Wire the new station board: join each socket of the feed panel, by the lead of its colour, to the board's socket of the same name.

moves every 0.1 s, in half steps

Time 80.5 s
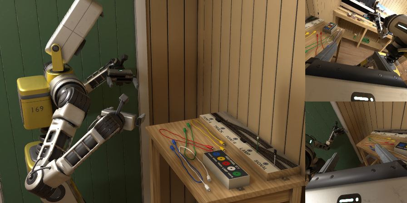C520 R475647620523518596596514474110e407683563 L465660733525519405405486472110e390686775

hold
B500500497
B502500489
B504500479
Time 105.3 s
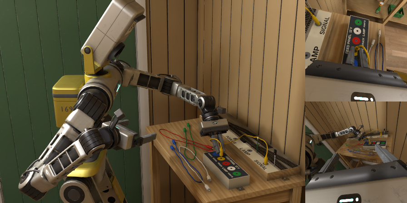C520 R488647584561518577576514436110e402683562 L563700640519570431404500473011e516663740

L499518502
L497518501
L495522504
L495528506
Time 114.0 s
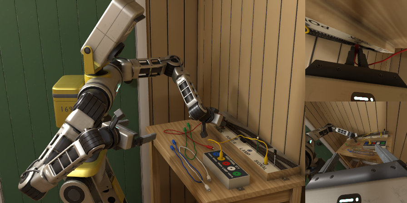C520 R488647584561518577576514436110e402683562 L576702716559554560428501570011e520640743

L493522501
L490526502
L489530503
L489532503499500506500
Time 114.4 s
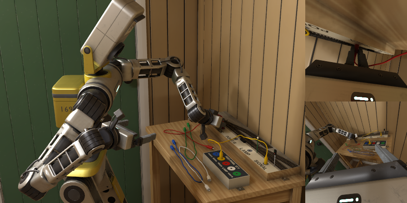C520 R488647584561518577576514436110e402683562 L576704716561552560428502570011e521641742

L489530503
L489528503
L492522503
L496514503
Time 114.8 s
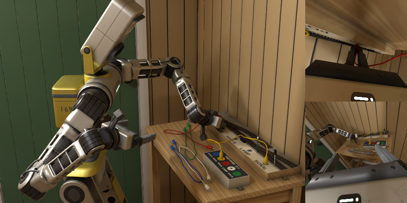C520 R488647584561518577576514436110e402683562 L576704716561551561429502570011e521641742

L499506502
L502500501
L502498501
hold
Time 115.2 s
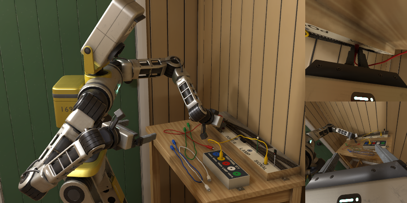C520 R488647584561518577576514436110e402683562 L576704716559554560428500570011e521641742

hold
L500498500500500500512
hold
hold
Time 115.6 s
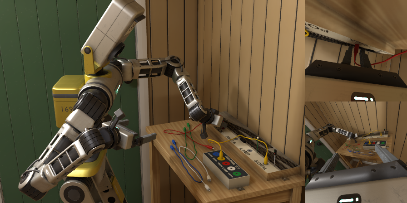C520 R488647584561518577576514436110e402683562 L576704716559554560428500570023e521640743

L500500500
L492494494
L480482478
L472478467488498494500
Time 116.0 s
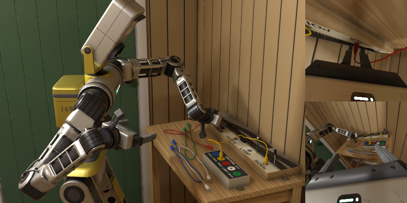C520 R488647584561518577576514436110e402683562 L574702714559554560428500570023e521640742

L475482465464496483500
L482488470445494476500
L485492472435490478500
L486496470432486483500
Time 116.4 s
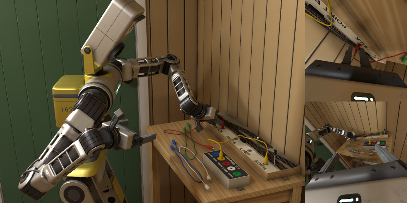C520 R488647584561518577576514436110e402683562 L570699707565564541428536559023e516640751

L488498471432484488500
L488498471432482492500
L488500471434478497500
L488502471433476504500
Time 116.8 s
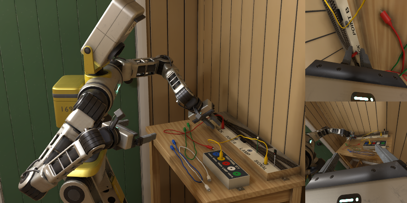C520 R488647584561518577576514436110e402683562 L567698700566574514425562521023e509644760

L486502470435474509500
L483502471437470513500
L484504469439468518500e479508519
L484506469442468522500e484504514
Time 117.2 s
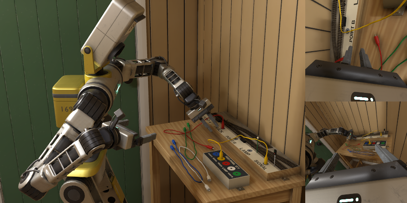C520 R488647584561518577576514436110e402683562 L563699694558581489420554474023e503646765

L484508469444466525500
L482510468446464531500
L482512466449464534500
L482518468459468531500
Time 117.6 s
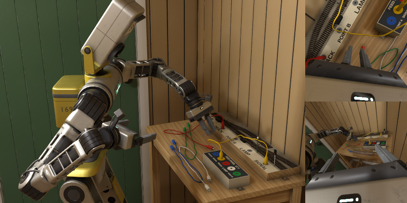C520 R488647584561518577576514436110e402683562 L560700687547584471423522440023e501649767

L486528475476478521500
L490526484487490511500
hold
L499502497
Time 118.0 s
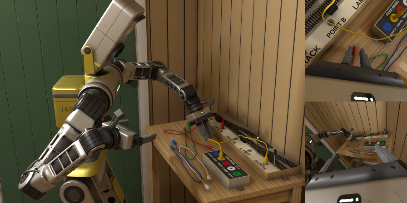C520 R488647584561518577576514436110e402683562 L557705683539584462431500428023e501652766

L500500500500500500500
L500500500
L500508500500498500500
L501526498500494500500
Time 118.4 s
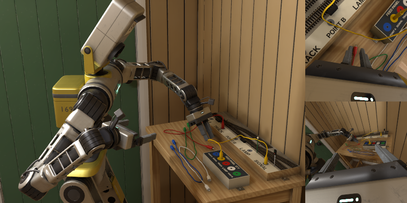C520 R488647584561518577576514436110e402683562 L557705682539584462431500427023e501653766

L501536498500494500500
L501536498501496498500
L500532500500496500500
L500524500500498500500
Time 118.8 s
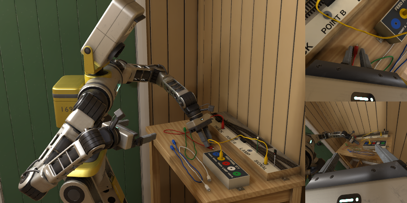C520 R488647584561518577576514436110e402683562 L558713682541584464434500424023e501656764

L500516500
hold
hold
hold
L500502500500500500477
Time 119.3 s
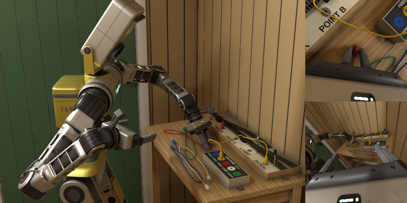C520 R488647584561518577576514436110e402683562 L558715682541584464435500424023e501657764

hold
hold
hold
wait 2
L501474498504504497500
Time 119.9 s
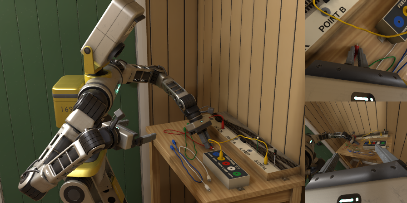C520 R488647584561518577576514436110e402683562 L558715682541584464434500424012e501657764

L502444496508512493500e511468501
L503418490517524484500
L503406481527536478500
L507400465536548474500
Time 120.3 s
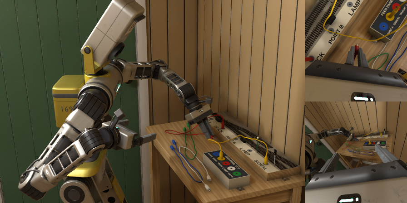C520 R488647584561518577576514436110e402683562 L558699680545583467423517438012e504649764

L508402454541554469500
L509414444543554468500
L510426438546552467500
L512436434548552468500e551446427
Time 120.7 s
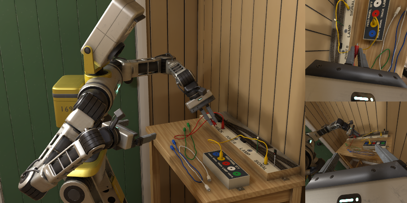C520 R488647584561518577576514436110e402683562 L560679668553581475415550484012e515639752

L512446429548552468500e544442419
L512456425550550469500
L513464423551548470500
L513476419555546472500
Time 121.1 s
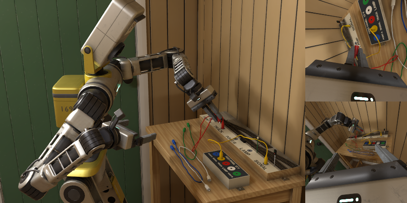C520 R488647584561518577576514436110e402683562 L563669651563576484433564538012e524627733

L512490416557542473500
L513512419558540474500
L512536428561540477500
L509564448563538478500
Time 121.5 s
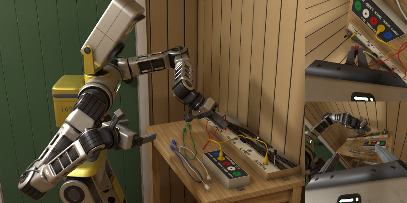C520 R488647584561518577576514436110e402683562 L566672634574567495463546581011e526621708

L505586469563534478500
L503592486558528483500
L503586495551522488500
L500572500533514492500
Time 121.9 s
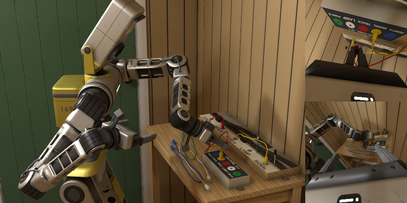C520 R488647584561518577576514436110e402683562 L567688630582558505485512598011e525627691

L499554502517506498500
L499530502
hold
hold
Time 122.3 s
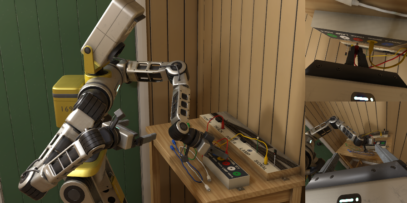C520 R488647584561518577576514436110e402683562 L567698630583555508490500600011e524632687

L500498500500500500500
L500500500
L500506500
L500512500
L500514500
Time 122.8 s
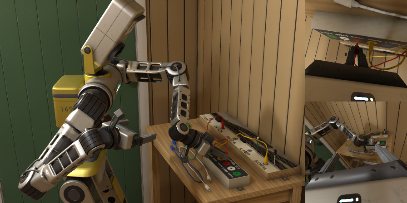C520 R488647584561518577576514436110e402683562 L567699630583555508490500600011e524632687

L497516501
L496516500
L496516500
L493522501
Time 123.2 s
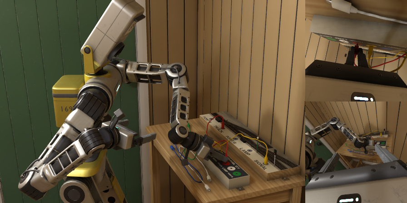C520 R488647584561518577576514436110e402683562 L567701630584554508490500600011e524634686

L492524503
L489530503
L489532503
L487528503
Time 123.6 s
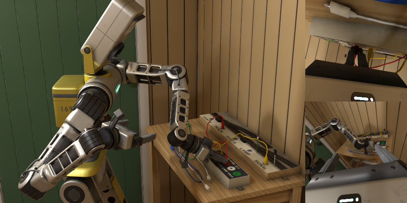C520 R488647584561518577576514436110e402683562 L567703630585551508490501600011e523635686

L489526503
L492520503
L495512502
L497504501
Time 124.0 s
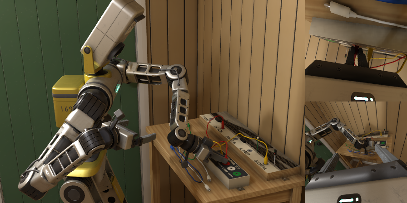C520 R488647584561518577576514436110e402683562 L567703630585552508490500600011e523635686

L500498500
L500496500
hold
hold
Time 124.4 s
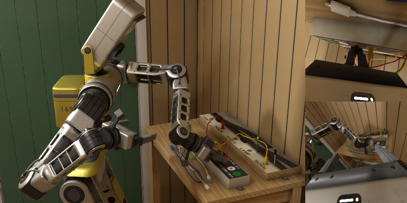C520 R488647584561518577576514436110e402683562 L567703630583555508490500600011e524634686

L500500500
hold
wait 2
L500500500500500500512
hold
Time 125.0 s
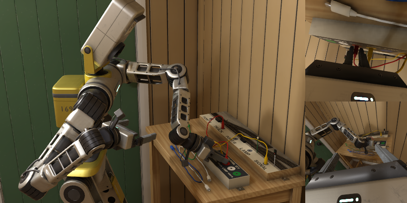C520 R488647584561518577576514436110e402683562 L567703630583555508490500600023e524634686

hold
hold
L494496499497500501500
L477486497492500503500
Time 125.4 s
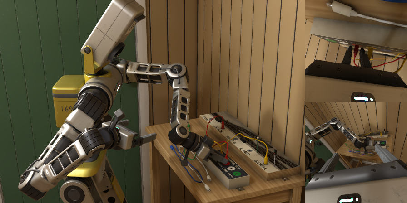C520 R488647584561518577576514436110e402683562 L566702629583556507490502599023e524634687

L467480494478498507500
L471486492456496516500
L478494491440492525500
L480496490436488532500
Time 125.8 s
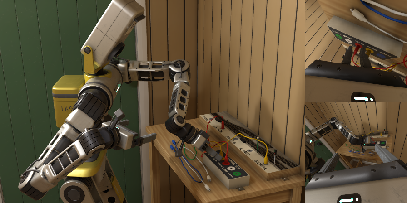C520 R488647584561518577576514436110e402683562 L560699628576565492485529594023e526633697

L480496487438486538500
L480496487442482542500
L480496490448478545500
L479498489455474549500
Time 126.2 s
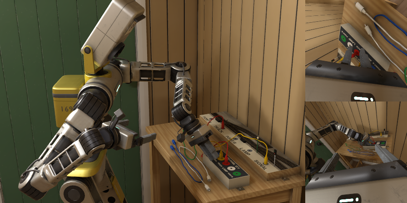C520 R488647584561518577576514436110e402683562 L555698625553578467454559566023e528639712

L480498487459472553500
L481500484464468556500
L484502483469466556500
L487506482476464555500
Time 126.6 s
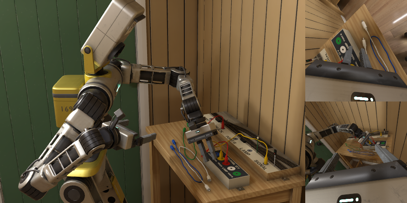C520 R488647584561518577576514436110e402683562 L551698622531585457422548539023e527646717

L491512482481462558500
L491516482486460558500
L492522485491462552500
L494528490497470541500
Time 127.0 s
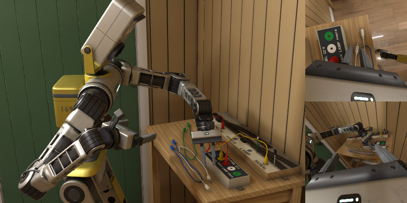C520 R488647584561518577576514436110e402683562 L549702618505588453400508505023e526652714

L496528494498482526500
L499516497499492511500
hold
hold
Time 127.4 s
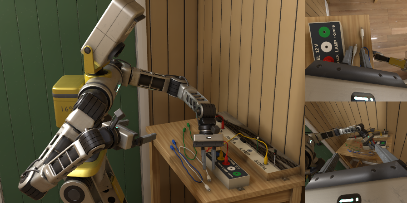C520 R488647584561518577576514436110e402683562 L549705617500588452400499499023e525655712

L502516501501500498500
L504534502
L502538501
L502534501
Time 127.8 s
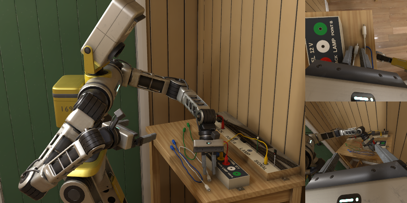C520 R488647584561518577576514436110e402683562 L549712617500588452400500499023e524658711

L500528500
L500520500
L500512500
hold
hold
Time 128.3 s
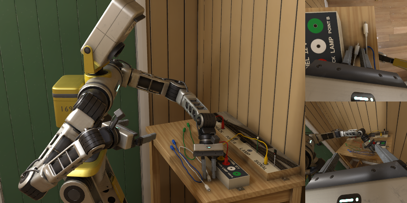C520 R488647584561518577576514436110e402683562 L549715617501588452400500499023e523660711

L502502501502500501477
hold
L500502500500500500500
hold
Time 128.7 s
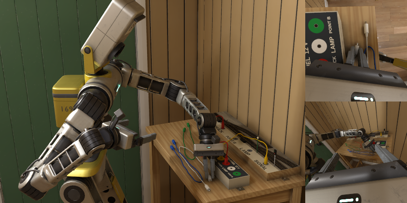C520 R488647584561518577576514436110e402683562 L549715617501588453400500499012e524660711

hold
hold
L502474501500490504500
L504444505500478509500
L511422510500460518500
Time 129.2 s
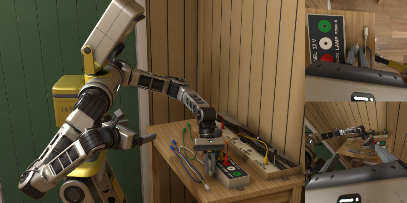C520 R488647584561518577576514436110e402683562 L550707618502588453401495487012e524657712

L516414513498442526500
L521418520496432529500
L527426525493430530500
L531434527491430531500
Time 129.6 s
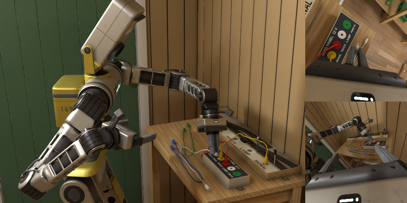C520 R488647584561518577576514436110e402683562 L554692622506587452419476446012e526650716

L534442531490430533500
L534450534487430534500
L538456535485430533500
L540460536485432533500
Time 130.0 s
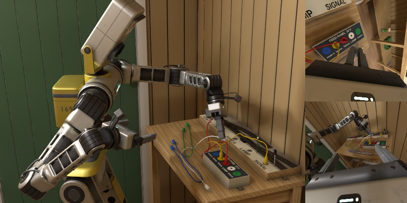C520 R488647584561518577576514436110e402683562 L563679631512584448473452417012e526646723

L542464537483432534500
L543470538481432533500
L542474540479434532500
L544478541476434533500
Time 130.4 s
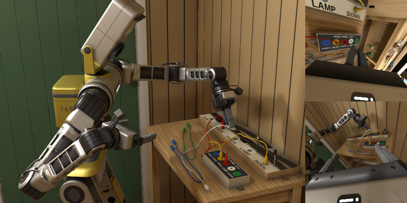C520 R488647584561518577576514436110e402683562 L573672639520580443529440426012e525646729

L546482542474436534500
L548486543471436535500
L548492543468438535500
L550502544466440534500
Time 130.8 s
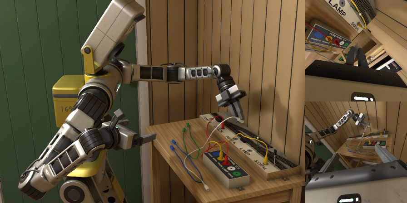C520 R488647584561518577576514436110e402683562 L582669648527573438569440459012e522648736

L550514544464440535500
L544528541462442534500
L539544534460444534500
L528560524458446534500e477542522
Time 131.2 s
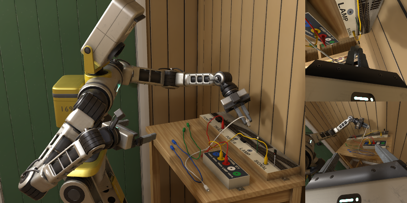C520 R488647584561518577576514436110e402683562 L592676657538563432590458511012e518655741

L521570515455448535500e473550518
L512578508454454533500e470560509
L507580504459460528500
L504570502469472520500
